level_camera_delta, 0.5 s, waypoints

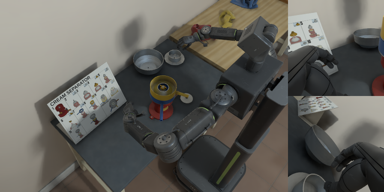R 263 1213 1332, -47 88 0, -85 -45 -26, 28, tips 13 19 104, 18 60 105, 3 60 105, -11 60 102, -23 62 92. L -46 1175 790, 39 80 46, 58 17 -80, 64, tips 13 -1 104, 19 -78 105, 5 -78 105, -8 -34 56, -18 -32 50. Base. Camera 2117, 0 80 60, 100 0 0

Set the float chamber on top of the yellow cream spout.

R512547529500514500500t500500500i500500500m500500500r500500500l500500500 L500500500500500500499t499500500i500500500m500500500r500500500l500500500 B500500500
